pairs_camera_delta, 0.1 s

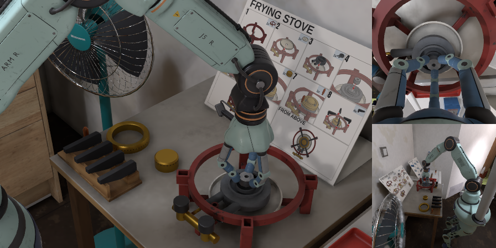R 123 105 1203, 1 80 61, 100 -7 7, 22, tips 0 -19 146, 16 8 146, -16 11 146. Base. Camera 909, -1 -79 -61

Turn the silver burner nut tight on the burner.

position x=-1 y=+1 z=-1 rotation rx=+0.2 ry=+23.4 rz=+17.9 grip=-15 thumb thumb_x=+0 thumb_y=+16 thumb_z=-8 index index_x=-22 index_y=-9 index_z=-13 middle middle_x=+21 middle_y=-15 middle_z=-14 | base forward=+0 left=+0 turn_left=+0.0
